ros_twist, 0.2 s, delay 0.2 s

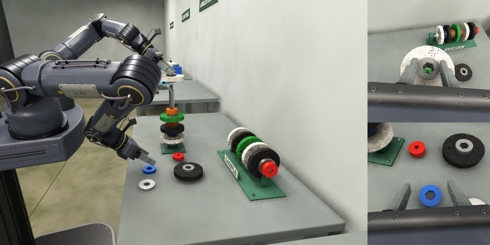R 394 -153 58, 75 9 -66, 12 -99 0, 70. L 541 8 356, 67 -34 -66, -45 -89 0, 42. Base. Camera 247 -937 467, 33 89 -32, 94 -35 0

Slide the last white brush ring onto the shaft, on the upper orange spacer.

right_twist: {linear: {x: 0.000, y: 0.000, z: 0.000}, angular: {x: 0.00, y: 0.00, z: 0.00}}
right_gripper: {position: 0.070}
left_twist: {linear: {x: -0.004, y: 0.001, z: -0.067}, angular: {x: 0.00, y: 0.00, z: 0.00}}
left_gripper: {position: 0.032}
cmd_vel: {linear: {x: 0.000, y: 0.000}, angular: {z: 0.00}}
